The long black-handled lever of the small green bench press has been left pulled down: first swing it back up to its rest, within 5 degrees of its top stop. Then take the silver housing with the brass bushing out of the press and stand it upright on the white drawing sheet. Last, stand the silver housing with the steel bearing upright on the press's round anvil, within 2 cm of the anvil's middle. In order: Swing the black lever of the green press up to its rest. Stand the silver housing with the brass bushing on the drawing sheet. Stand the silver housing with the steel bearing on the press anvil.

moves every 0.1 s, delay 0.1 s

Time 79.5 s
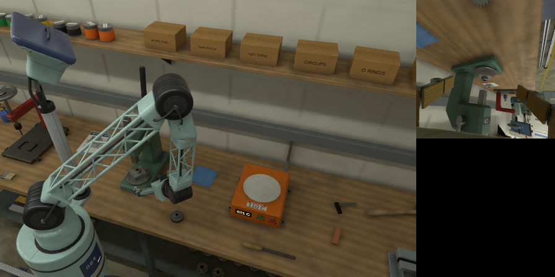C540 R424805529451555568419500441176e467641472

hold
hold
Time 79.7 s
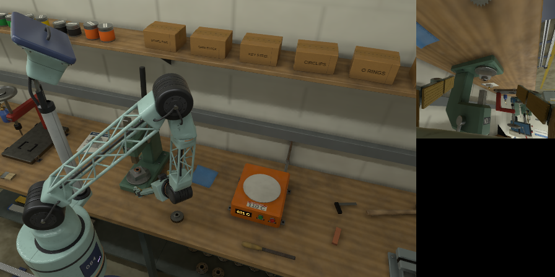C540 R424805529451555568419500441176e467641472

done
